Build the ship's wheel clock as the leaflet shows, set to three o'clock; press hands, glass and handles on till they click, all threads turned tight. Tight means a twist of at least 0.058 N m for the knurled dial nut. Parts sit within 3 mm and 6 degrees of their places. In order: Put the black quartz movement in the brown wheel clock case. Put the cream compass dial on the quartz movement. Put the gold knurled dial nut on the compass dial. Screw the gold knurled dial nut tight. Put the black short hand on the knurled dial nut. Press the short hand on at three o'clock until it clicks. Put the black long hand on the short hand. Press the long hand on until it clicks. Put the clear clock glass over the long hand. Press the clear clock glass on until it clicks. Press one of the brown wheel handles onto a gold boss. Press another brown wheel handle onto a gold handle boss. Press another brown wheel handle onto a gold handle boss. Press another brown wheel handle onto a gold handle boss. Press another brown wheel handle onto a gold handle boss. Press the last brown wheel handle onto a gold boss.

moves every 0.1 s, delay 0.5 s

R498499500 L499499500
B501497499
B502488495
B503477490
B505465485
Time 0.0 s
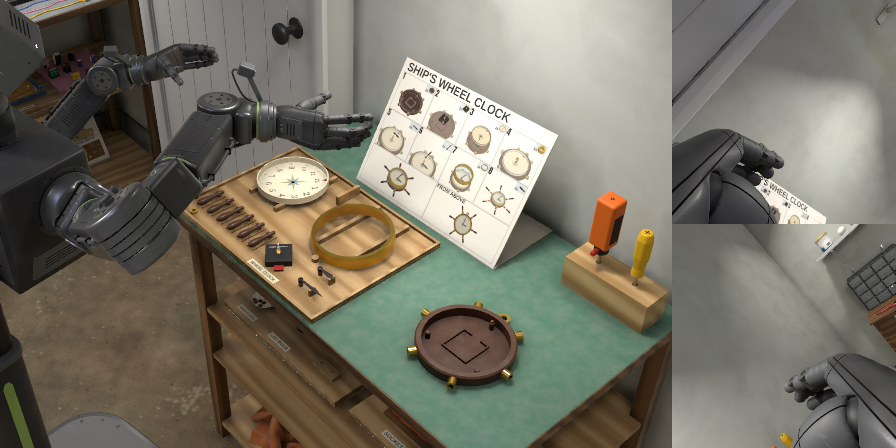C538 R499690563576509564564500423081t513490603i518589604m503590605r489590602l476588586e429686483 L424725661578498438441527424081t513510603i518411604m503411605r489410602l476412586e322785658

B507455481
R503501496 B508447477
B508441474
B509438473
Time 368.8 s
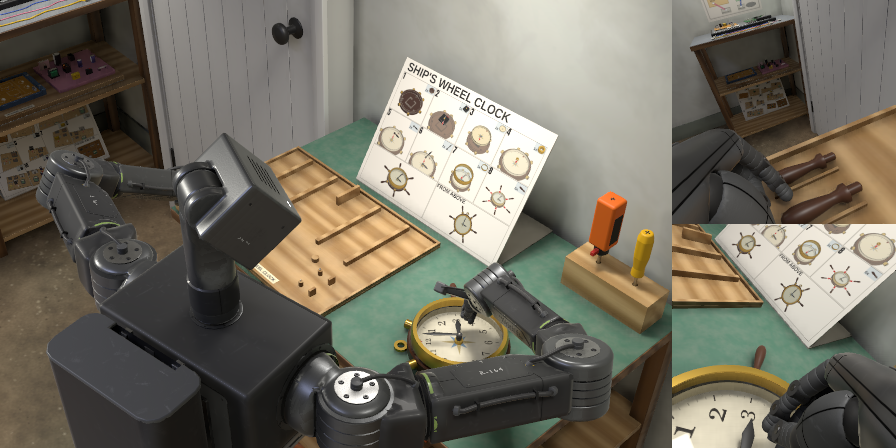C538 R555796553481598507534500594000t514542603i520544605m504535601r492537547l481535543e575731458 L425806649536588530564499423012t512478605i513443605m505464563r491466556l482467550e380731569

Li500504500
Li500504500
Li500504500
hold
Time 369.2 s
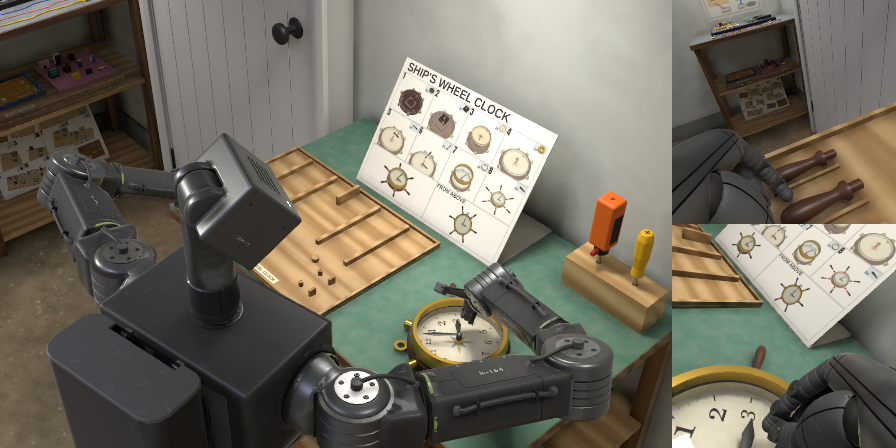C538 R555796553481598507534500594000t514542603i520545605m504535601r492537547l481535543e575731458 L425807650536588530564499423012t513478605i513444605m505464563r491466556l482467550e380731569

Lt500494499i500504499m500500499r500500499
L500500499t500490498i501506498m500500497r500500497l500500498
L497500497l501500498
L494500495t500492498i501507498m500500497l501500498
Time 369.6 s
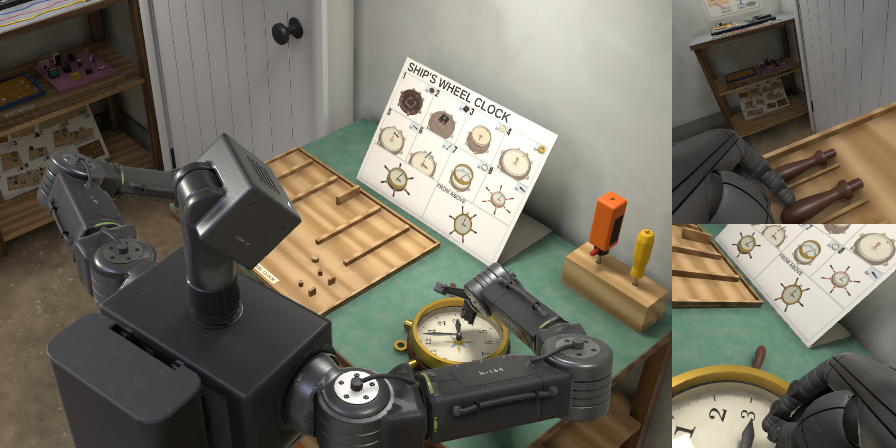C538 R555796553481598507534500594000t514542603i520545605m504535601r492537547l481535543e575731458 L425807650536588530564499423010t513478605i513448605m505464563r491466556l482467550e380731569

L491500493m500500497r500500498l501500498
L490500492t500495499i501505499m500500498
L493501493t499499500i500502500m500500501r500500499l500500501
L496502496t500501500i500499500r500500501
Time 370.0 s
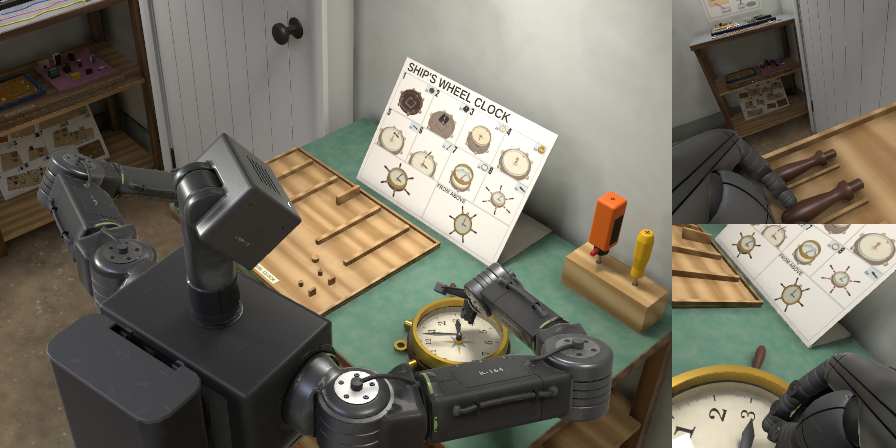C538 R555796553481598507534500594000t514542603i520545605m504535601r492537547l481535543e575731458 L425807650536588530564499423005t513475604i513451605m505464561r492466554l482467549e380731569

L498503498t500501500
L499504499t500502500i500498499
Lt500503500i500497500
L500504499t499503500
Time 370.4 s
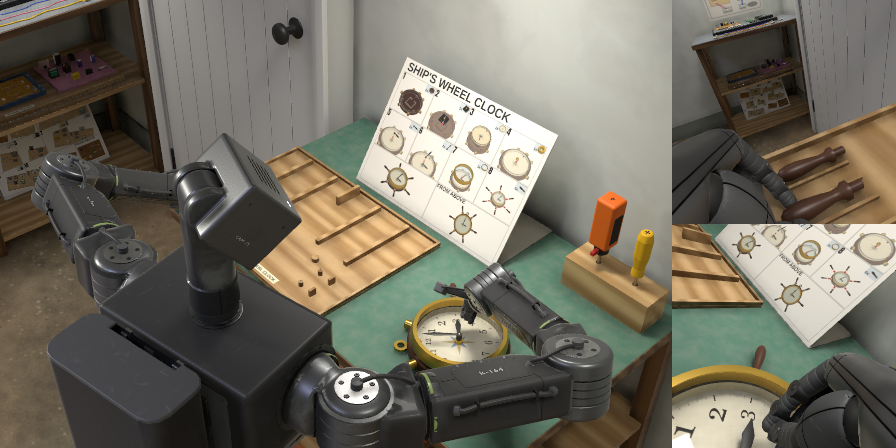C538 R555796553481598507534500594000t514542603i520545605m504535601r492537547l481535543e575731458 L423806648536588530564500423004t514474604i513451605m505463558r492466552l483467547e378731568

R499503500 Li499497500
Lt497499501i499499501m500500503r500500503l500500502
Lt498497501i500501501
Li500502501l500500501
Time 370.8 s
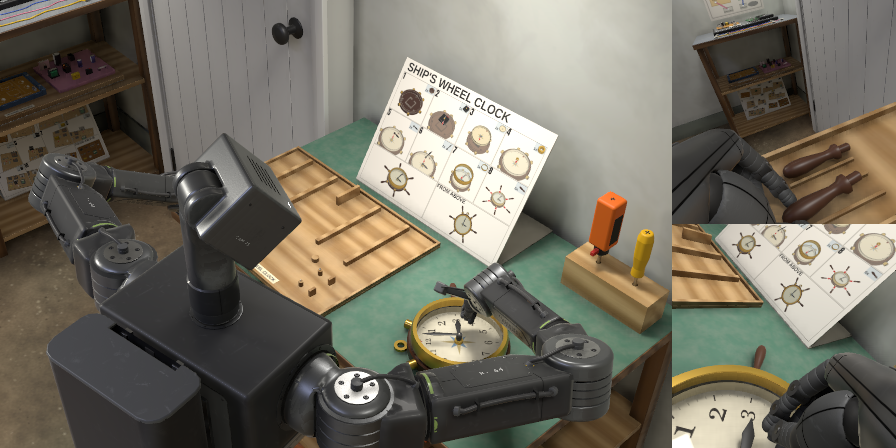C538 R555796553481598507534500594000t514543603i520545605m504535601r492537547l481535543e575731458 L422807647536588530564500423006t514475604i514450605m505463560r492466553l482467549e377731567

Lt498498499i500501499
L500504500t498494498i500505498m500500498r500500498l500500498
Rt500507497i498495498m500502502r500500499l500500499 Lt498493498i500506498m500500497
Rt501510495i498493497m500500501 Lr500500497l501500498
Lt499492498m500500497l501500498
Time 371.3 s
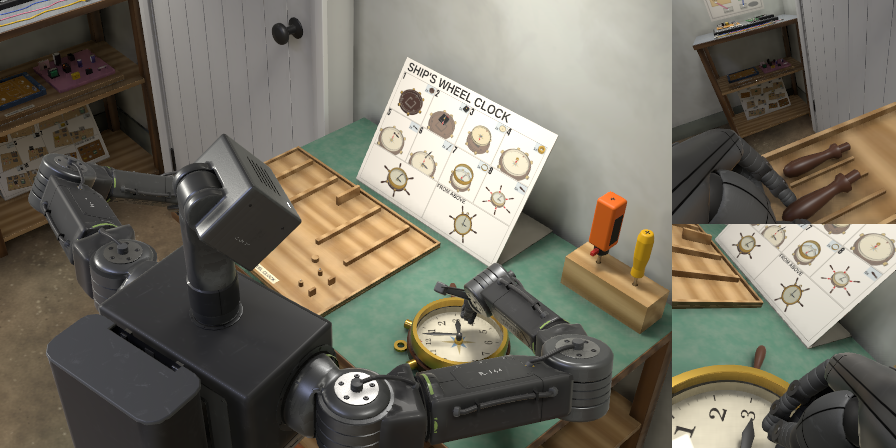C538 R555796553481598507533499594000t514543603i520545605m504535601r492537547l481535543e575731459 L422807647536588530564500423006t515475605i514449605m505463562r492466555l482467550e377731567

Rt501511495l501500500 Li501506498r500500498
Rr500500501
Lm500500497r500500498l500500498
hold
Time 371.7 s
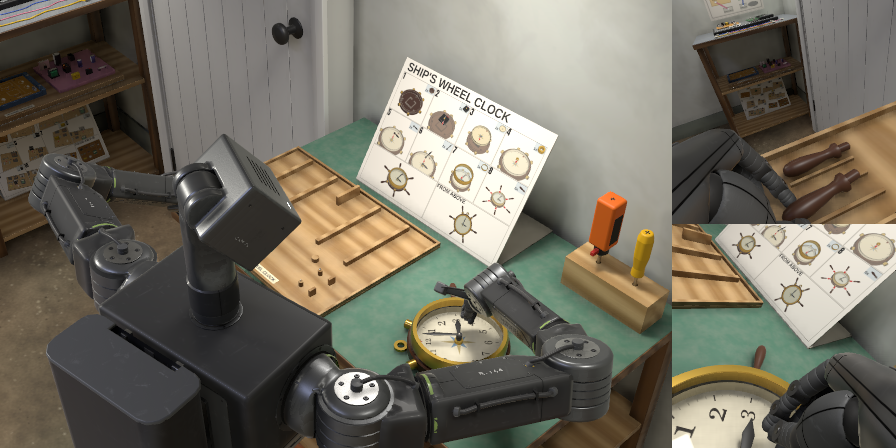C538 R555796553481598507533499594000t514542603i520545605m504535601r492537546l481535543e575731459 L422807647537588530564500423005t515474604i513450605m505463560r492466554l482467549e377731567

hold
R499501500t501510495 L500500500t498492498m500500498r500499498l500499499
R498499499 L500497499
R495495496 L504489497500502500500
R491493492t501511495 L508480492500505500500
R487494488 L517473484501510500500t500495499i501504499r500499500
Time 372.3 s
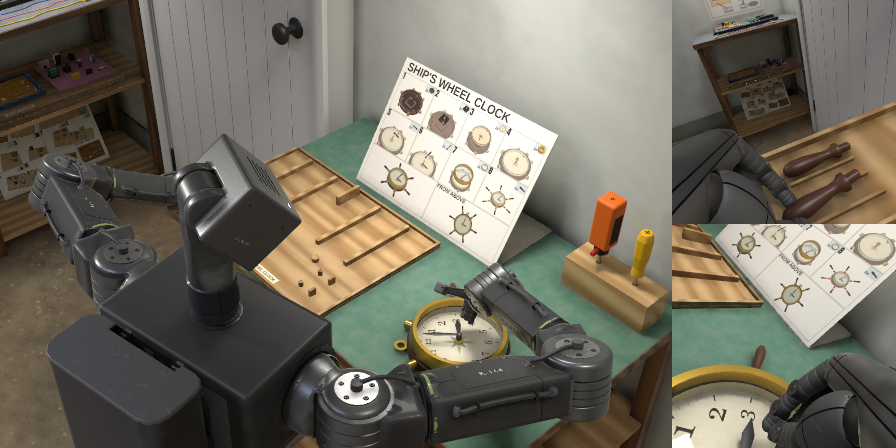C538 R555796553481598507534500594000t514543603i520545605m504534601r492536547l482535542e575731459 L422807647536588530564500423005t515474604i513450605m505463556r492467550l482467546e377731567

R485498485 L527471475501515500500t501496499m500500501
R488503488 L538478466500518500500i500504499m500500502r500499501l500500501
R493506492 L546487460500520500500e496495498
R498507497 L551495456500520500500e503498502
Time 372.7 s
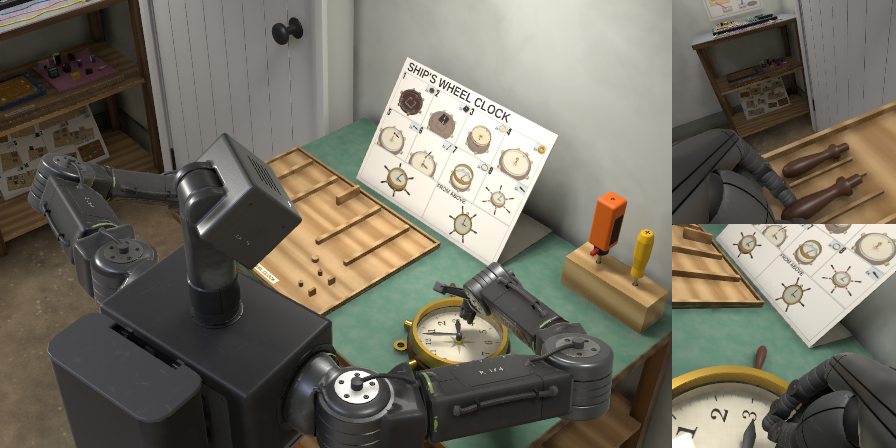C538 R554796553481598507533500594000t514543602i521545605m504534601r492536547l482535542e575731458 L423806647537588529564499423004t513473604i513450605m505463554r492466549l482466545e377731567

R500506498 L554499453500520499500t501494498i501506498e507498505
R500505499t499502499i499497499m500504502r500501498l500501499 L554501452500520499500i501507498l500500499
R500507498t499498500i499499500m500505503r499500500l500500501 L555501452499521499500t501493498m500500499r500500499
Rr500499502l500499502 L555502452499521500500i501507498
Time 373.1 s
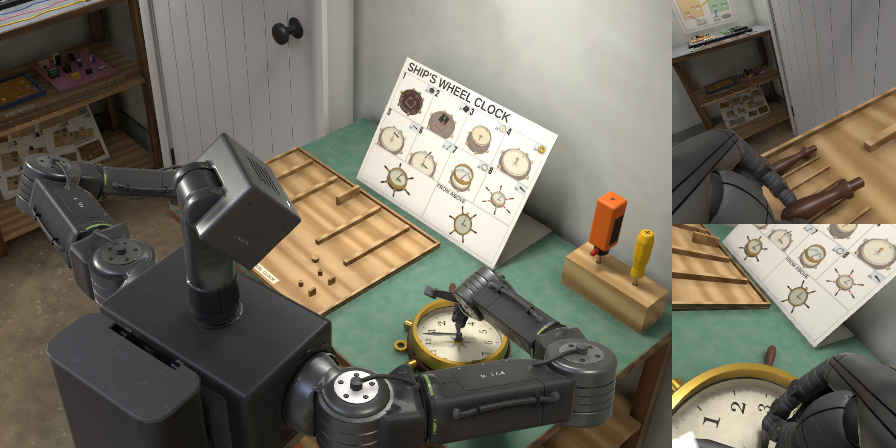C538 R550795549481598507534500594000t514543603i521545605m504534601r492536547l482535542e575731456 L431798639540588524551500414004t513473604i513450605m506463556r492465549l482466545e372729564

R500508499t499501499m500504503r500498503l501498503 L556502452499521500500m500500498
Rt500508496i499495498m500501501 L556502452500521500500r499500499e524500514
Rt500512494i498493497m500500501l501500500 L556502452500521499500
Rt501512495r500501499l500501499 L555502453500520499500
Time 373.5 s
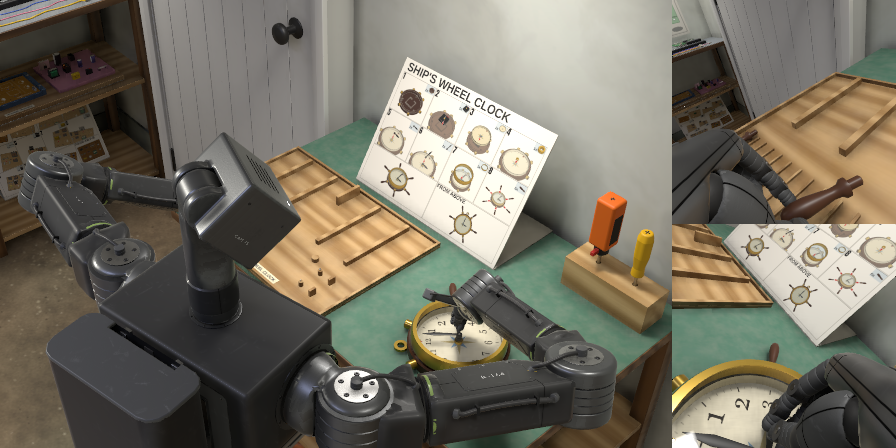C538 R550796549481598507533499594000t514543603i521545605m504535601r492537546l482536542e575731456 L448798625545588516532500405004t513473604i513450605m506463556r492465550l482466545e373728565

Rr500501498 L555502453499520500500t501494499i501506498
Rm500501501l500501499 L555501452499520500500t501495499m500500501
Rm500501500 L555501452499521500500t501494498e540502514
Rl500500499e499500503 L556501452500521499500t501493498i501507498e543503513
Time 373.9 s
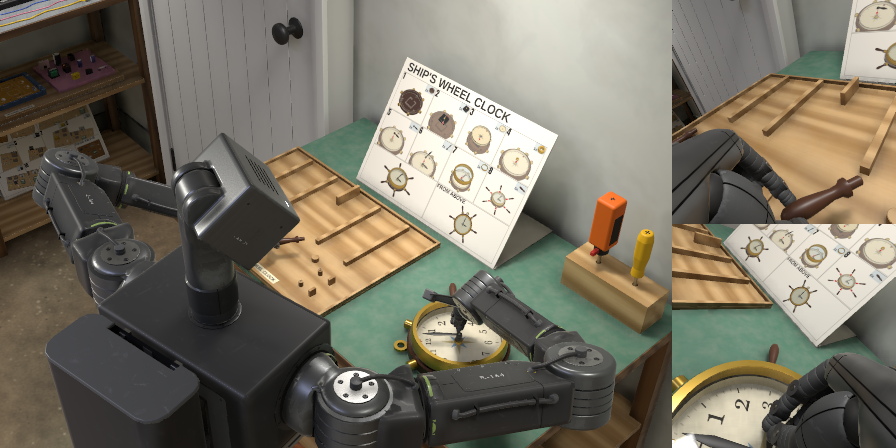C538 R550796549481598508533499594000t514542602i521544605m504534601r492535549l482534545e575732456 L465798610547588505510500401004t513473604i513450605m506463554r492465549l482466545e379729568

L555502453500521499500e546503511
L554503454500520499500m500500499e548504509
L551505457500520500500l501499499e548504507
L544512464500519500500e543508504
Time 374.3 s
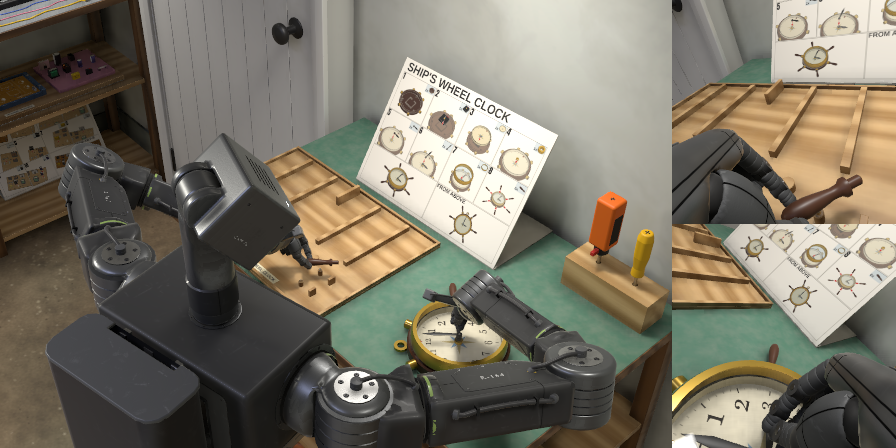C538 R550796549481598508533499594000t513543602i521544605m504534601r492536548l482535543e575732456 L482799595547588494489500401004t514473604i513450605m506463555r491465549l482466545e389730573

L536517472500518500500e536509502
L525519481500515500500
L516516489500511499500
L508511495
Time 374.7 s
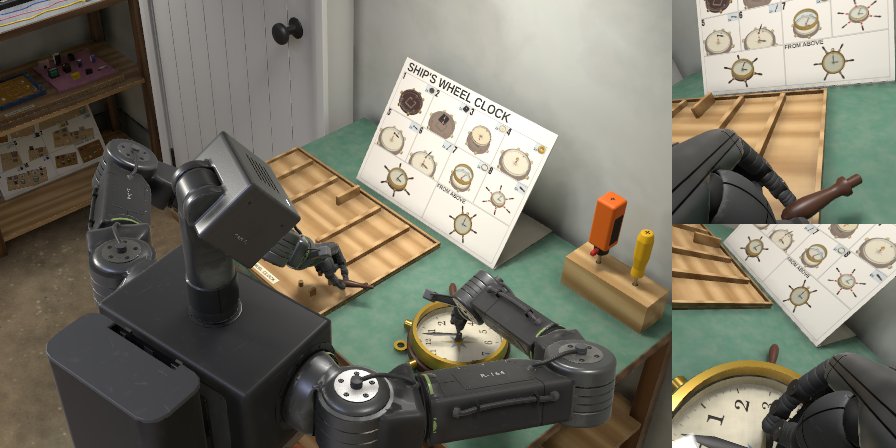C538 R550796549481598508533499594000t513544602i521544604m504535601r492536547l482535543e575731456 L500800581545588484467500406004t514473604i513450605m506463555r491465549l482466545e402731577

Lt501494499i501506499
L501502499500501500500t501496499i501504499m500500501r500500501l500501501
Lm500500502
Lr500500502l500501502
